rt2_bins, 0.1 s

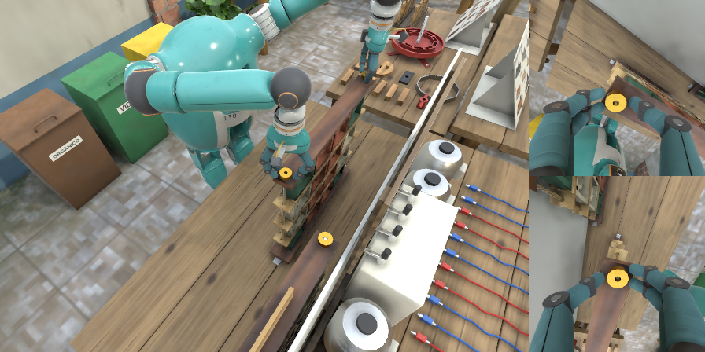R 543 -174 485, 0 0 -100, -87 -49 0, 34, tips 0 -26 146, 12 25 146, -12 25 146. L 444 274 486, 0 -1 -100, 67 -75 0, 33, tips 0 26 145, 12 -25 146, -12 -25 146. Base. Camera 839 -498 1049, -46 40 -80, 68 73 -3

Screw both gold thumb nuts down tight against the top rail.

0 128 128 128 128 128 171 185 128 128 128 128 128 128 128 128 128 128 128 128 129 129 171 187 128 128 128 128 128 128 128 128 128 128 128 128
